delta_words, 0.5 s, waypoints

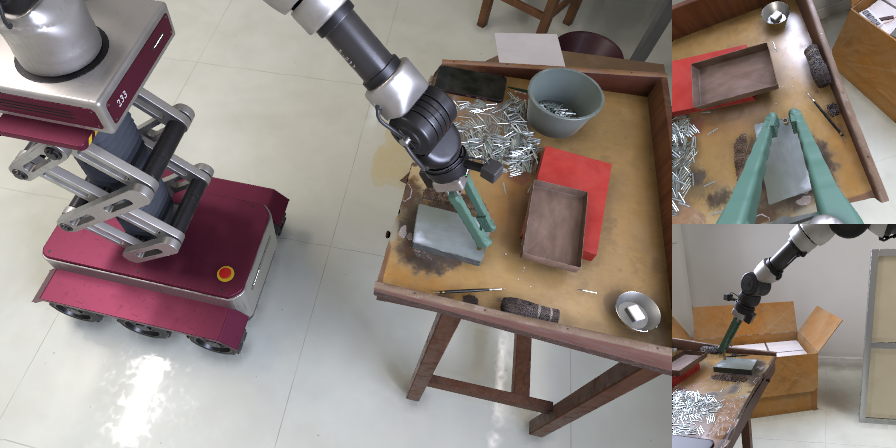R 242 760 454, 49 84 -21, -38 -1 -93, 16. Camera 836, -2 85 53, 100 2 0

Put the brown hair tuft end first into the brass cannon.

R left 7 up 19 away 2
